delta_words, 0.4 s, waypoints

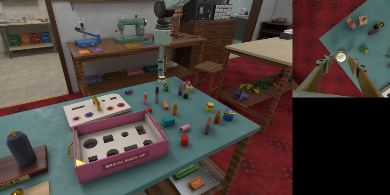R 100 392 1010, 1 100 -1, -29 0 -96, 61. Camera 478, 0 50 86, 100 0 0

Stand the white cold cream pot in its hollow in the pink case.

R left 2 down 34 away 1 tipleft 1
